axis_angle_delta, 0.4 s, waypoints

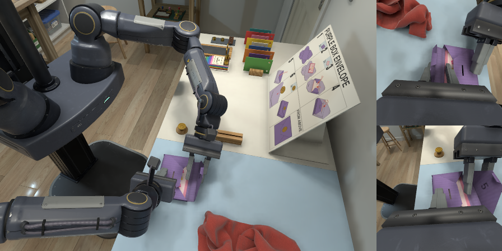R 500 -95 31, -18 78 -60, 98 22 0, 0. L 589 -64 21, 9 -71 -70, -95 -26 14, 32. Base. Camera 715 -389 650, -28 60 -75, 90 43 1

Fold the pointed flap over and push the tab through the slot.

right position: -0.2 -0.1 -1.1; rotation: -1.00 0.04 0.08 1.4
left position: -0.7 -0.2 -0.2; gripper: 3.2
base: 0.0 0.0 0.0
